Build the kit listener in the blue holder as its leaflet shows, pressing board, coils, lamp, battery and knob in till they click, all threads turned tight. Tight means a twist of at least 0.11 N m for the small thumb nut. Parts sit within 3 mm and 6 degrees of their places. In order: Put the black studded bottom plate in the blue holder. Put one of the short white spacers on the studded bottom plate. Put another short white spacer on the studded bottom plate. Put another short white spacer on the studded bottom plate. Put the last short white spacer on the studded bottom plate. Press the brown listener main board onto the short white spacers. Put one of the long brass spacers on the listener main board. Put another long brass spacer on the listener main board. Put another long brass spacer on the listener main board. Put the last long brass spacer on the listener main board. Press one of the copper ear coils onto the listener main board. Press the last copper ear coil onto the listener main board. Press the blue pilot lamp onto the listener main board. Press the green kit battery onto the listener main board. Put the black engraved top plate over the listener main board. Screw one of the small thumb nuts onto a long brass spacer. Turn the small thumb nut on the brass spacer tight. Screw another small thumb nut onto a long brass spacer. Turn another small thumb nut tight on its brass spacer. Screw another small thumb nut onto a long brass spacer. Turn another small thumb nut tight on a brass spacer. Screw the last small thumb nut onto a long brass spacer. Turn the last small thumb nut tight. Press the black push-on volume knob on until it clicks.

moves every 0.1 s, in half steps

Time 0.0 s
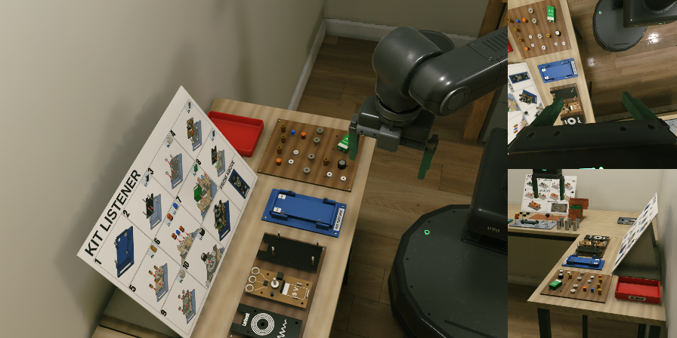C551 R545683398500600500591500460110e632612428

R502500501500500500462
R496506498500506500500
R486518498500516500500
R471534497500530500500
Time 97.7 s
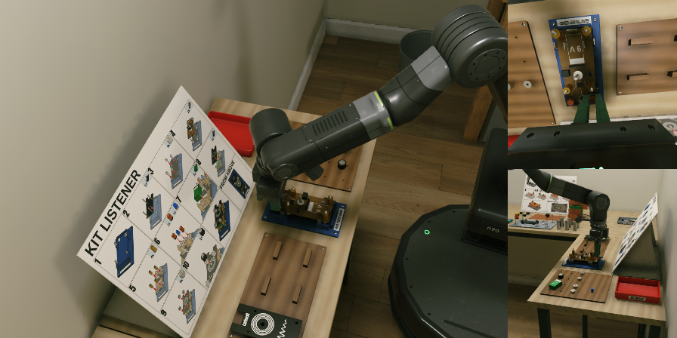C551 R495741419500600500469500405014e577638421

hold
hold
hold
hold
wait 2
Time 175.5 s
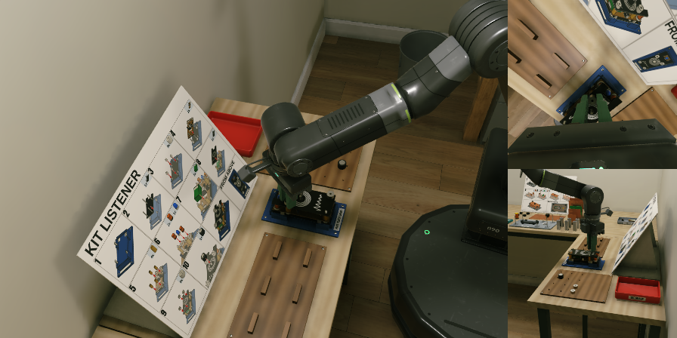C551 R501735417500600500452500588015e583633421

R502498501500524500500
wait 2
R502498501500500500510
R502498501499500502507
hold
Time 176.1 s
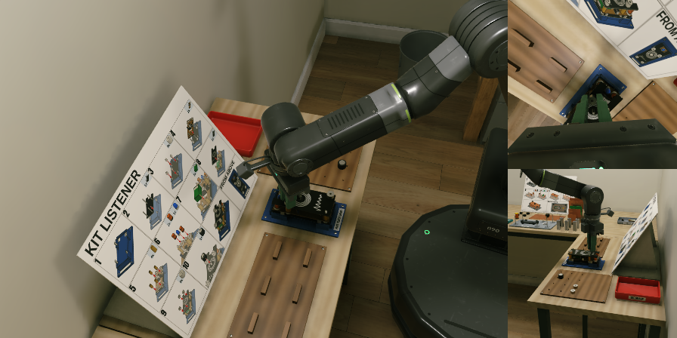C551 R501735417500600500456500590015e583633421

R502498501500500500500
hold
hold
R503498499500492500500
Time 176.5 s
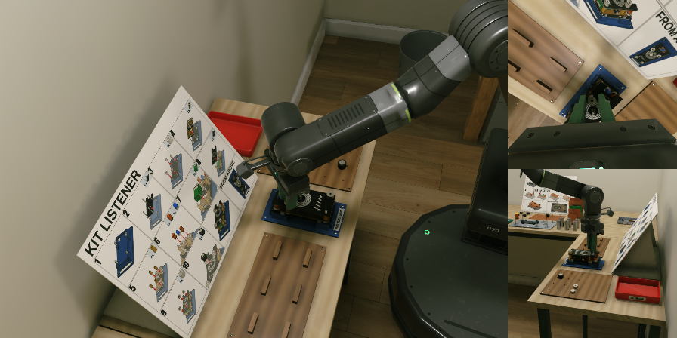C551 R501735417500600500456500590022e583633421

R503498499500450500500
R502500501500406500500
R504500502500386500500
R504498502500382500500
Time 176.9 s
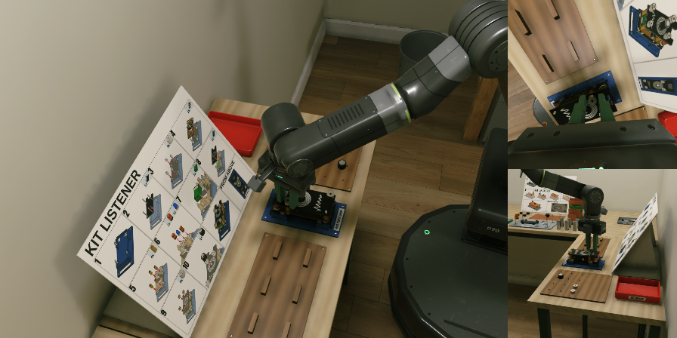C551 R501735417500600500413500550022e583633421

R502498501500380500500
R502498501500380500500
R502498501500382500500
R502498501500382500500
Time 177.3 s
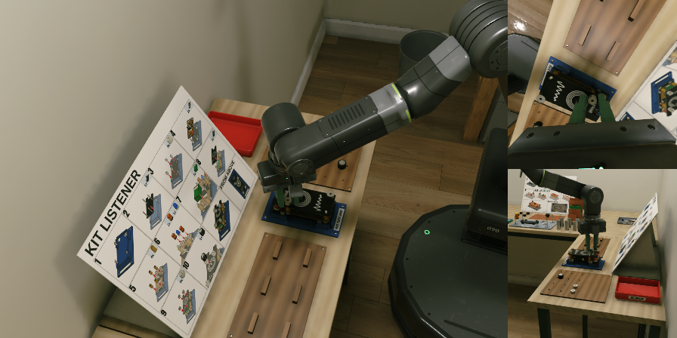C551 R501735417500600500407500463022e583633421

R502498501500380500500
R502498501500380500500
R503498499500382500500
R503498499500382500500
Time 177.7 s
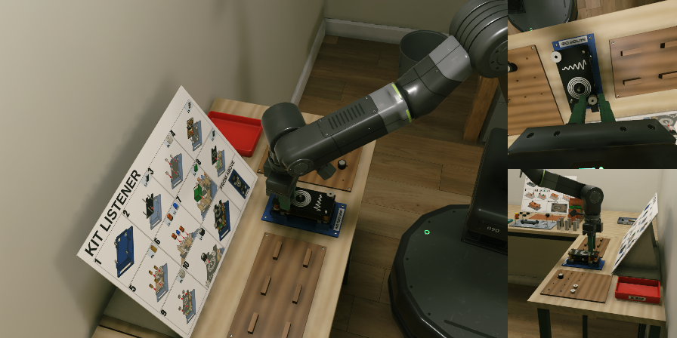C551 R501735417500600500471500404022e583633421

R502498501500382500500
R502498501500382500500
R502498501500382500500
R502498501500380500500
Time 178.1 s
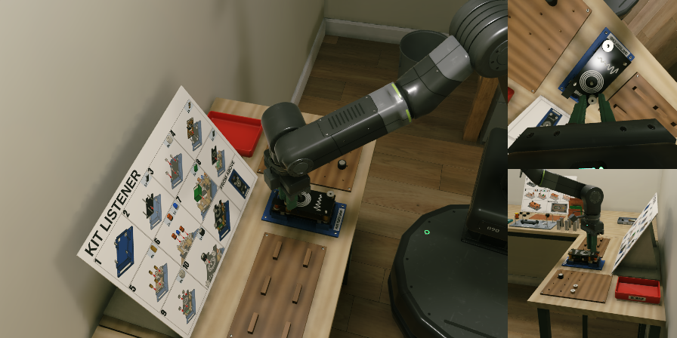C551 R501735417500600500556500417022e583633421

R502498501500380500500
R502500501500382500500
R502500501500382500500
R502498501500382500500
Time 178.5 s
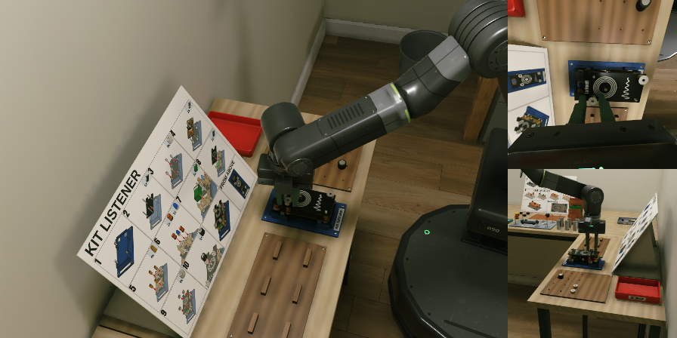C551 R501735417500600500600500493022e583634421

R504498500500382500500
R503498499499380502500
R502498501499380502500
R502498501500382500500
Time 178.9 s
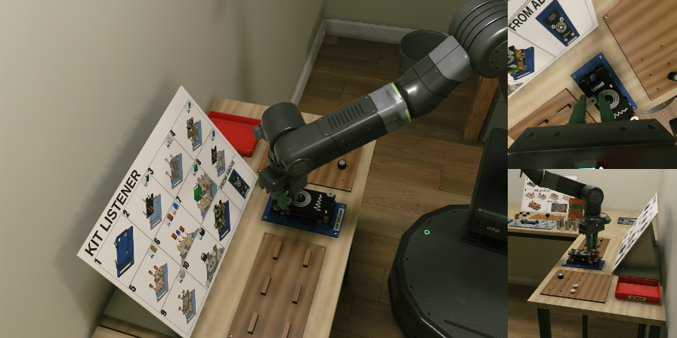C551 R501735417500600500567500574022e583633421

R502498501500382500500
R502498501500390500478
R502498501499430502500
hold
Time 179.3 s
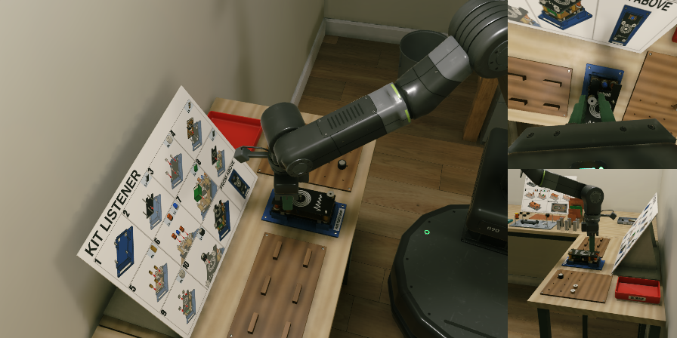C551 R501735417500600500500500600022e583633421

hold
R504498502500500500500
hold
R504498502500508500500
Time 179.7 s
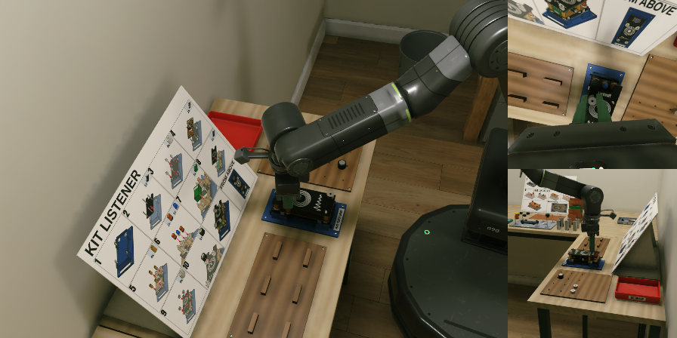C551 R501735417500600500499500600014e583633421

R504498502500550500500
R504498502500596500500
R502498501500616500500
R502498501500620500500
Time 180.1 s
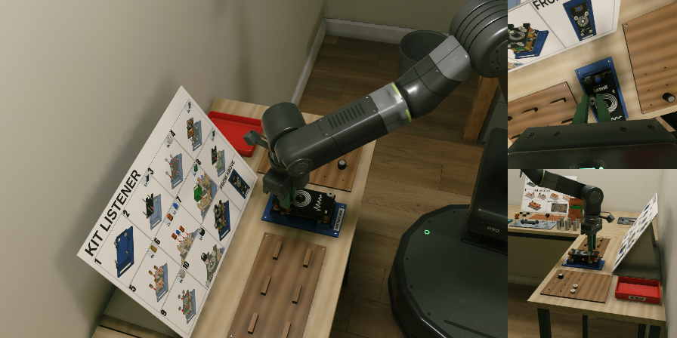C551 R501735417500600500554500584014e583633421

R502498501500620500500
R502498501500618500500
R502498501500618500500
R502498501500618500500
